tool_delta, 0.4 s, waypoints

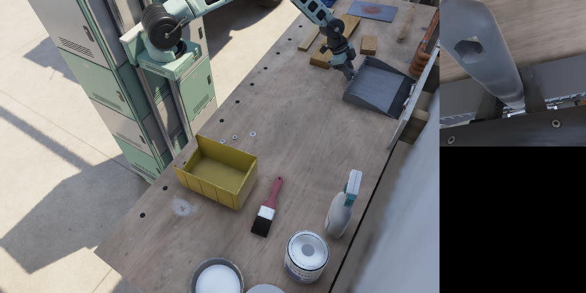R 441 913 1000, 43 86 -29, 56 0 83, 22. Camera 1824, -9 80 60, 99 11 0

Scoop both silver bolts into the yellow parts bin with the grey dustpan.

R492500503500498500479
